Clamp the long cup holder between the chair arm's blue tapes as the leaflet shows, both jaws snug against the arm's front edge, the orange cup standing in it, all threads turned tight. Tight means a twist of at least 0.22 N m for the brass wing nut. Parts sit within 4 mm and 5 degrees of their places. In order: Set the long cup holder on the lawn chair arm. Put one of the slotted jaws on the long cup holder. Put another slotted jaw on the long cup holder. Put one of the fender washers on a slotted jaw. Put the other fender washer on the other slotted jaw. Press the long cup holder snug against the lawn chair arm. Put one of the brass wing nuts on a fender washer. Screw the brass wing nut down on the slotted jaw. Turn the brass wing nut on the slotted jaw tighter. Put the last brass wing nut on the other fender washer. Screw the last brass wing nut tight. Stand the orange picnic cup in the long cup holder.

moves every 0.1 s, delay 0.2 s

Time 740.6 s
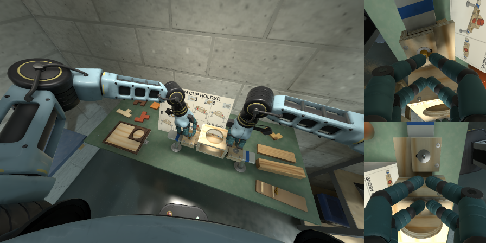C552 R552614313500600500470500405000t519493629i519506627m481508627r481493627e615555269 L507620328529595490553492584003t519512633i519493630m481496629r481509631e424542307

Rt500514492i500480487m500483490r500517489
Rt500508496i500489493m500491495r500509495
Rt500501500i500498499m500500501r500500501
Rt500496502i500506503m500509504r500491504
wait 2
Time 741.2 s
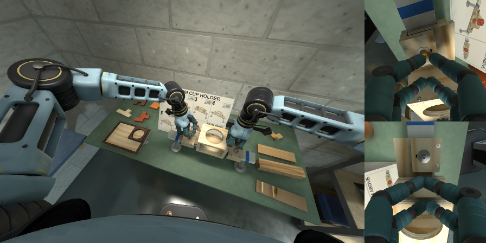C552 R552614313500600500470500405000t519493628i519504626m481506625r481495625e615555269 L507620328529595490553492584003t519512633i519493630m481496629r481509631e424542307

Rt500508496i500489495m500494497r500506497
Rt500521488i500471481m500476485r500524485
Rt500529479i500461466m500464471r500536470
Rt500523484i500468473m500471478r500529477
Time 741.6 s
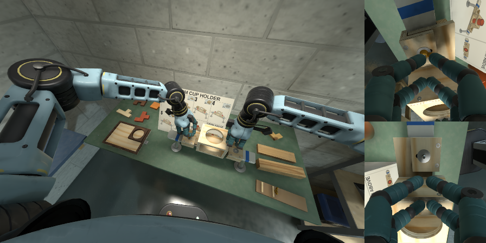C552 R552614313500600500470500405000t519491629i519508628m481509627r481492627e615555269 L507620328529595490553492584003t519512633i519493630m481496629r481509631e424542307

R500499498t500519488i500474480m500477484r500523483 L499499499
R500491498t500512492i500482486m500484489r500516489 L491495500501500501500
R501480498t500495500i500502498m500502500r500497500 L480491501502500504500
R512484491500504500500t500481503i500521504m500519505r500480505 L471488502503500508500
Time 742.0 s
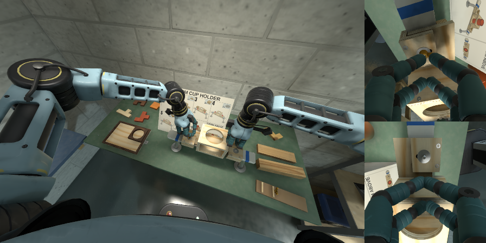C552 R552614313500600500470500405000t519494628i519504626m481506625r481496625e615555269 L507620328529595490553492584003t519512633i519493630m481496629r481509631e424542306

R527498482500509500500t500478504i500525505m500522506r500476506 L467487503504500513500
R541512473500517500500t500484503i500520505m500518505r500481505 L466486503505500517500e500477495
R549518469500524500500t500494501i500509502m500508502r500491502 L468486502506500518500e503476495
R550519468499529500500t500501501m500501501r500499501 L471486503505500516500
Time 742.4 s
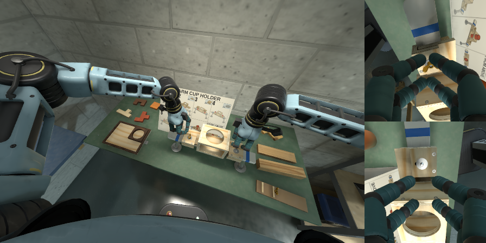C552 R559611310500600500463500407028t519476631i519521629m481521630r481479630e618554264 L498617329519598494554495584003t520512633i519493630m481496629r481509631e421538304

R548519469499532500500t500502500i500499500 L473489503504500512500
R544518471499533500500t500503500i500498500m500498500r500502500 L479492502502500507500
R541518473500534499500m500498500r500502500
R539517475499534499500t500502500i500498501m500498500r500502500
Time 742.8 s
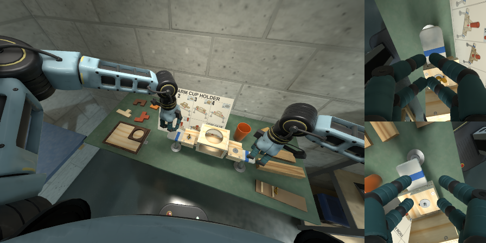C552 R576618299499600500433500426034t519475631i519525631m481525631r481475631e625555245 L486612331502600500554499584003t520512633i519493630m481496629r481509631e419531303

R539517475500534499500t500502500m500498500r500502500
R538519475500534500500i500498500
R538522476500534500500
R536525476499533500500m500499500r500501500e497496471
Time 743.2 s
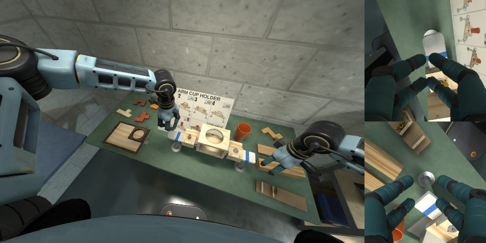C552 R591624291500600500408500460030t519477631i519523631m481523631r481477631e628553227 L485612331500600500554500584003t520512633i519493630m481496629r481509631e419530302

R535528477499533499500i500499500e496499477
R534534478500533499500t500501500i500499500m500499500r500501500
R532540479500533499500r500501500
R527547482500531499500
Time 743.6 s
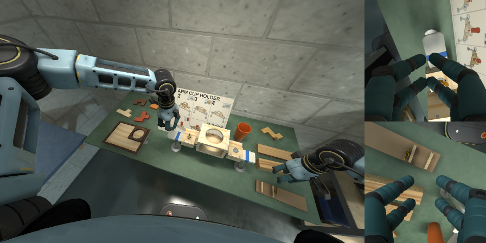C552 R604634283499600500400499501028t519478631i519522631m481522631r481478631e626551216 L485611331500600500554500584003t520512633i519493630m481496629r481509631e419530302

R521552485500529499500
R514550490500521499500
R506542494500513500500
R501526498501506500500
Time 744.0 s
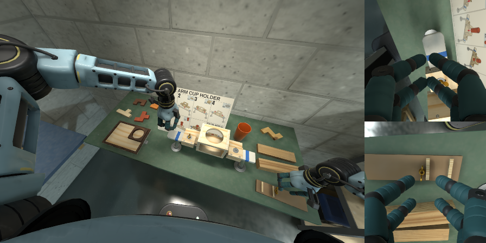C552 R614651277500600500408500538027t519479631i519521631m481521631r481479631e626551215 L485611332500600500554500584003t520512633i519493630m481496629r481509631e418530302

R498512499
hold
hold
R499499499
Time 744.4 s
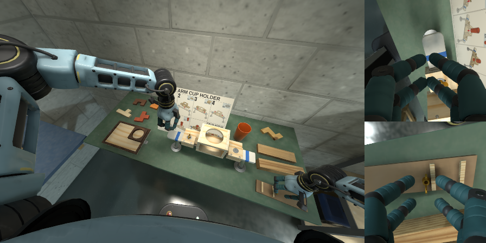C552 R615660276500600500411500546027t519479631i519521631m481521631r481479631e627553220 L485611331500600500554500584003t520512633i519493630m481496629r481509631e418530302

Rt500504500i500497500m500497500r500504500
R499502500t500505500i500496500m500495500r500505500
R498506500t500505500i500496500r500505500
R497510500t500506500i500496500m500495500r500505500
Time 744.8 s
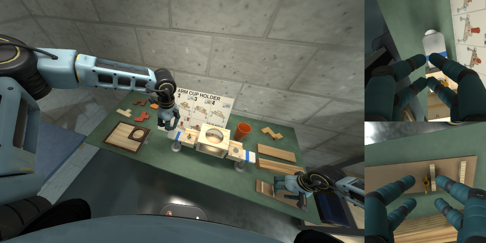C552 R615660276500600500411500546024t519481631i519520631m481520631r481480631e627553220 L485611331500600500554500584003t520512633i519493630m481496629r481509631e419530302

R498511500t500505500i500496500m500495500r500505500
R498511500t500506500i500496500m500495500r500505500
R499511500t500506500i500496500m500495500r500505500
R499508499t500506500i500496500m500495500r500505500
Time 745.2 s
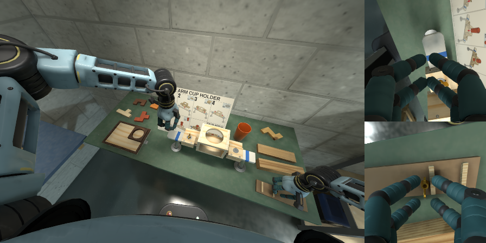C552 R615664276500600500411500546012t519487631i519516631m481515631r481486631e627555223 L485611331500600500554500584003t520512633i519493630m481496629r481509631e418530302

Rt500506500i500496500m500495500r500505500
Ri500496500m500495500r500505500
Ri500496500m500495500r500505500
Ri500499500m500499500r500501500
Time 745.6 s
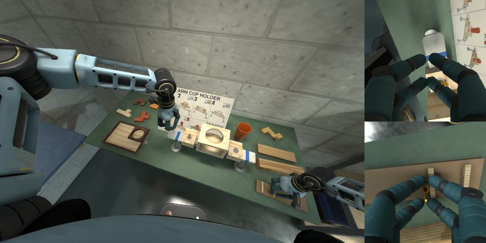C552 R615666276500600500411499546002t519494632i519512631m481510631r481491631e627556225 L485611331500600500554500584003t520512633i519493630m481496629r481509631e419530302

Rt500506497i500493497m500493497r500507496
Rt500511494i500486493m500486493r500515492
Rt500514493i500481490m500481490r500520489
hold
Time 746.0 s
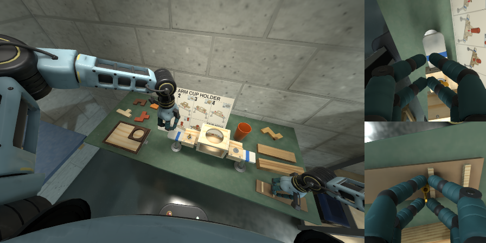C552 R615666277500600501411499546000t519495631i519511631m481508631r481492631e627556225 L485611331500600500554500584003t520512633i519493630m481496629r481509631e419530302

Rt500512494r500518490
R499493499
R499486499
R499479499t500508496i500486494m500487494r500513494
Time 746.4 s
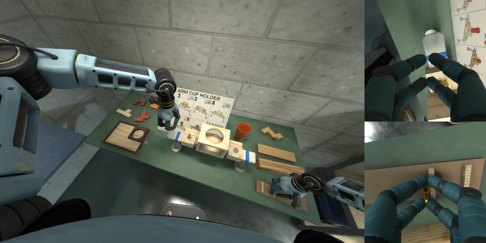C552 R615666276500600500411500546000t519496631i519510630m481507631r481494631e627556225 L485611331500600500554500584003t520512633i519493630m481496629r481509631e419530302

R499477499i500487494m500488494r500512494
R499477499t500509495i500485493m500486493r500514493
R499478499t500511495i500483492m500484492r500516492
R499484500t500512494i500481491m500482491r500518491
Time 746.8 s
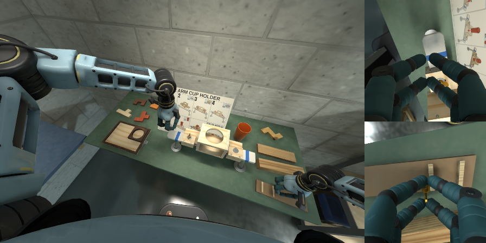C552 R615659276500600500411500546000t519496631i519510631m481507631r481493631e627554221 L485611331500600500554500584003t520512633i519493630m481496629r481509631e418530302

R499491500m500482490
Rt500508496i500486494m500487494r500513494
Ri500487494m500488494r500512494
hold
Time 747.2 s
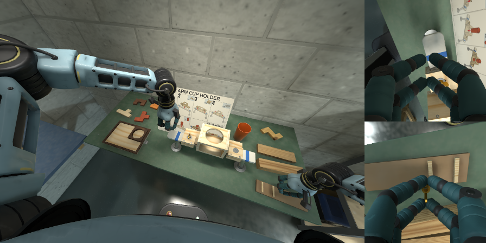C552 R615655276500600500411500546000t519496631i519510631m481507631r481494631e626552217 L485611331500600500554500584003t520512633i519493630m481496629r481509631e419530302

R499498499 L499499499t499492498i500501501m500499502r500496500
R498488500500497500500 L506495497t499490496i500506497m500504498r500491496
R496474501500493500500e498497487 L517489495500499500500t499480490i500522487m500520488r500475486
R490459505500484501500e497497483 L534488492500494500500t500476485i500533477m500532477r500465476
R484451509500475502500t499509496i500485493m500486493r500514493 L548492488500488500500t500483490i500524485m500524485r500474484
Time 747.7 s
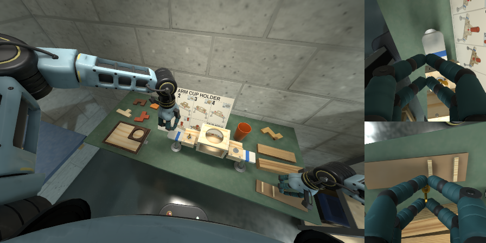C552 R615652277500600500410500544000t519496631i519510631m481507631r481493631e626551217 L486610331500600500554500584000t519507631i519494630m481495630r481507631e419530302

R476452515500467502500t499510495i500483492m500484492r500516492 L558496486500484500500t500491495i500514492m500514492r500484491
R470458520500463502500t499511494i500481490m500482490r500518490 L560498485500482500500t500498499i500504498m500504498r500495497
R465467523499461503500 L552500488500485499500t500500499i500500499m500500499r500498499
R462474524499460503500 L539504490501490499500r500498498
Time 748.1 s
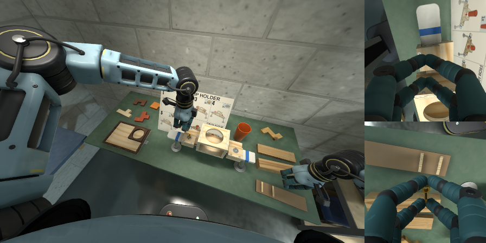C552 R608637281498600500401498514000t518496631i519510631m481507631r481493631e625551212 L504608328499600500542501591000t519506630i519495630m481496630r481506630e432529305

R460480525499460503500i500482491 L523508493t500499499i500501499m500501499
R459484526499461503500 L509511496
R458488526498461502500 L501513498t500499500r500498499
R458491527498461502500t500510495i500483492m500484492r500516492 L499514499t500500501i500499501m500499501r500500501
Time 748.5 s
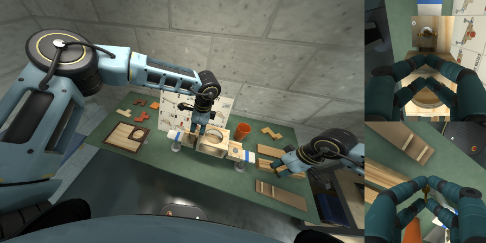C552 R595628289495600497406495466000t518496630i519510630m481507630r481494631e626552221 L517610325499600500531500595000t519507630i519494629m481494630r481507630e446530306

R456492528498461502500t500511495m500484491r500517491 L499511499
R455492529498462502500i500482491m500483491e490504559 L499506499500500500500t500499501
R452492531499464502500 Li500501501m500500501r500500501
R452492532499467501500r500518490 Lt500498500i500502501
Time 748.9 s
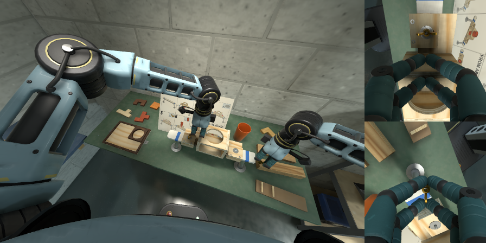C552 R581624299495600492433491426000t519496631i519510630m481507630r481494631e627556240 L518613325500600500531499595000t519508631i519492630m481494630r481507630e447532307

R458496527499475501500
R468501520499484501500 Lt500490495i500513493m500510494r500489494
R481503511500492500500 Lt500479487i500530479m500527481r500473481
Lt500473480i500537467m500535470r500464470
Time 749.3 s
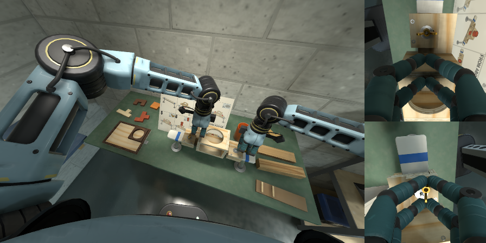C552 R565622310498599488465488407000t519496631i519510630m481507630r481494631e620557261 L518613325501600500530500595000t519507631i519493632m481494630r481507630e448532307

Rt500508496i500486493m500487493r500513493 Lt500480486i500529477m500527480r500472480
Ri500487494m500488494r500512494 Lt500486491i500521485m500518488r500481488
Lt500493496i500512492m500509494r500490494
R499500499 Lt500500499i500502498m500499500r500500499
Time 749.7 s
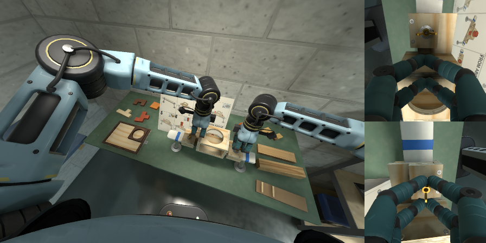C552 R562623311499599488469488406000t519496631i519510630m481507630r481493631e617557266 L518613325501600500530500595000t519504629i519495630m481496628r481505628e447532306

R498501500500497500500 Lt500502501i500499500m500496501r500503501
R498503500500494500500 Li500499500
R498503501500493500500 Lr500503502
R498503500500495500500 Lt500497499i500504498m500501500r500499500
R499503500 Lt500485491i500522486m500518489r500482489
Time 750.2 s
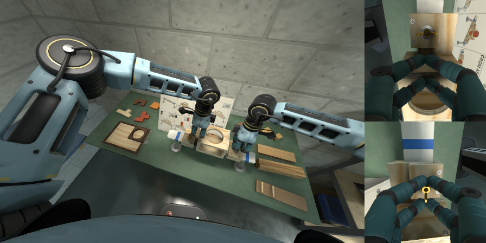C552 R561624312499599488472488405000t519496631i519510630m481507630r481493631e617558266 L518614325500600500530500595000t519507630i519492630m481494628r481507628e448532307

R499503500 Lt500476481i500535470m500531473r500469473
R499503500 Lt500478483i500533472m500529475r500470475
R499502499 Lt500485489i500525481m500521484r500478484
R499502499t500509496i500485493m500486493r500514493 Lt500491495i500516490m500513492r500487492
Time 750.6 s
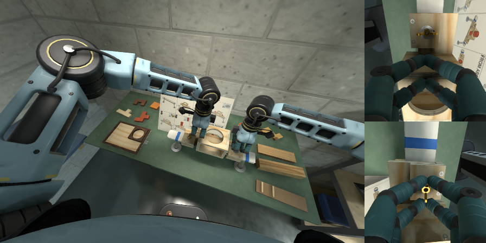C552 R561625312499599488476488404000t519496631i519510630m481507630r481493631e616558267 L518614325500600500531500595000t519504628i519494628m481495626r481505626e448532306

Rt500510496i500483492m500484492r500516492 Lt500497499i500507496m500504498r500496498
Rt500511495i500481491m500482491r500518491 Lt500503501i500497501m500495502r500505502
Lt500504502i500495502m500494503r500506503
hold
Lt500497499i500504498m500501500r500499500
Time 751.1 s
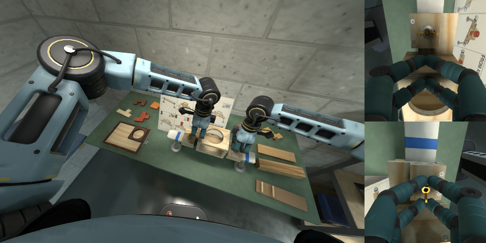C552 R561625312500599488476488404000t519496631i519510630m481507630r481494630e616558267 L518614325500600500531500595000t519507628i519493628m481494626r481507626e448533307

Lt500483491i500524485m500518488r500482488
Lt500473482i500537470m500530474r500469474
Lt500475482i500535470m500530472r500469472
Rt500506498i500490496m500491496r500509496 Lt500481488i500527479m500523482r500477482
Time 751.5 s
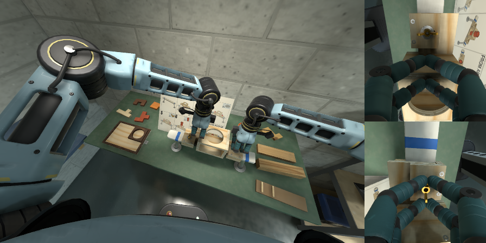C552 R561625312500599488476488404000t519496631i519510630m481507630r481494630e616558267 L518614325500600500531500595000t519505628i519495627m481495625r481506625e448533307

Rt500499500i500499500m500499500r500499500 Lt500487492i500520486m500516489r500484489
Rt500498500i500502500m500502500r500498500 Lt500493497i500512493m500509496r500491496
Rt500496500i500504500m500504500r500496500 Lt499500500i500502499m500500501r500499501
Rt500490500i500508500m500508500r500493500 Lt500505502i500495502m500493504r500506504
Rt500489500i500508500m500508500r500492500 Li500495502m500494504r500506504
Rt500493500i500503500m500504500r500495500
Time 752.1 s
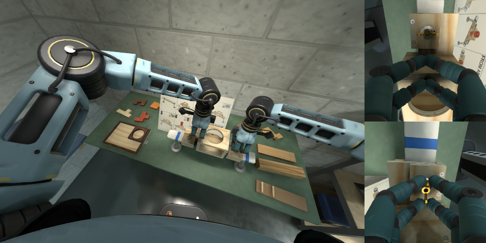C552 R561626312500599488476488404003t519494631i519512631m481510631r481491631e616558267 L518614324500600500531500595000t519506628i519494627m481495625r481506625e448533307

Ri500498500 Lt500489495i500515492m500512494r500489494
Lt500476486i500532477m500526480r500474480
Lt500472480i500538467m500533469r500467469
Lt500479486i500530477m500525479r500474479
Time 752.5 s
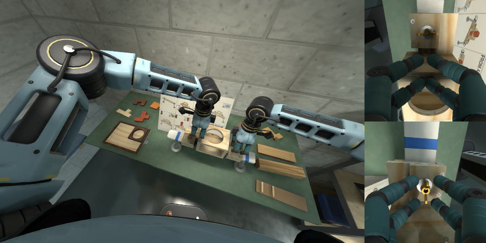C552 R561626312499599488476488404018t519484631i519518631m481516631r481485631e616558267 L518614325500600500531500595000t519508629i519492628m481493627r481507627e448532307

Lt500485491i500522485m500518487r500481487
Lt500491496i500514492m500511494r500489494
Lt500498499i500505497m500503499r500497499
Lt500504502i500496502m500494504r500506504
Lt500505502i500495502m500494504r500506504
Ri500501500r500499500
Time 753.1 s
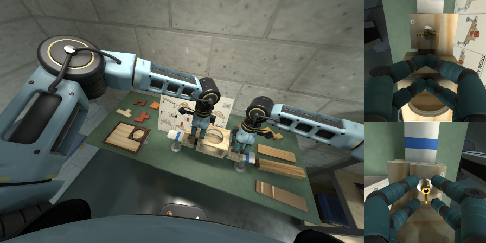C552 R561626312499599488476488404015t519484631i519515631m481516631r481485631e616558267 L518614324500600500531500595000t519506628i519495627m481495625r481506625e448533306

R499496500 Lt500493497i500510495m500506497r500494497
R499492500 Lt499479488i500528481m500522484r500478484
R499487499 Lt499470479i500538466m500533469r500467469
R499486499500499500500 Lt500477484i500531474m500528476r500472476
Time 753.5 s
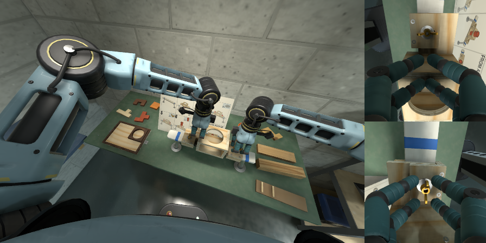C552 R561626312499599488476488404015t519484631i519516631m481516631r481484631e616558267 L518614325500600500531500595001t519509629i519492628m481493627r481507627e448532307

R499489498503487504500 Lt500483489i500524483m500520485r500480485
R499493497506471509500 Lt500489494i500516490m500513492r500487492
R500496496510457513500 Lt500495498i500507496m500505498r500495498
R501498496513452514500 Lt500502501i500498501m500497503r500503503
